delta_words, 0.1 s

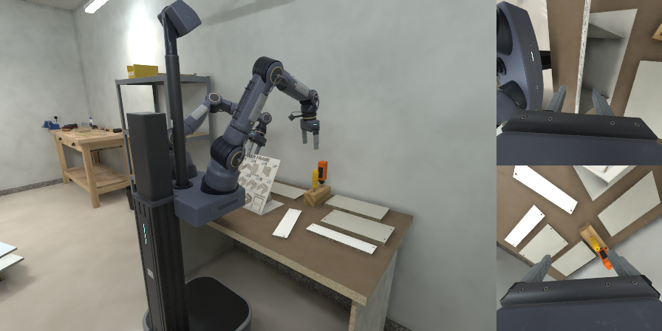R 303 240 1215, 11 99 7, -23 -5 97, 110. L 18 336 1409, -35 87 -35, 61 50 61, 50. Base. Camera 597, 0 27 96, 100 1 0

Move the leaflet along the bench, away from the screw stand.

R right 0 L left 8 down 19 near 8 close 14 B500500500
